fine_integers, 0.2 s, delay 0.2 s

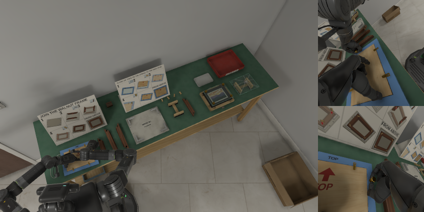R 423 -137 12, -1 0 -100, 86 -51 -1, 3, tips 13 33 107, 19 57 108, 6 45 62, -10 43 56, -22 42 51. L 368 31 25, 0 0 -100, -6 100 0, 68, tips 16 10 123, 15 -102 124, 6 -44 74, -10 -40 66, -21 -39 60. Base. Camera -244 -359 1709, 41 -21 -89, -43 -90 1
42291,-13692,1161,-27283,-15483,92,328,1304,3277,10668,1911,5731,10823,630,4480,6243,-1045,4266,5566,-2216,4180,5092,36782,3071,2500,-955,31369,-8,6798,1564,1012,12255,1498,-10222,12431,614,-4351,7445,-993,-3997,6636,-2126,-3857,5971,0,0,0

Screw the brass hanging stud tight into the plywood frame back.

42402,-13741,1323,-27253,-15587,74,1034,1658,2893,10653,1761,6548,10750,630,4301,7296,-1035,4075,6260,-2141,3875,5739,36695,3661,1026,-1174,31430,437,5293,1857,850,12291,1385,-9138,12725,661,-4381,7445,-1006,-4017,6654,-2093,-3854,5968,1,-8,-1
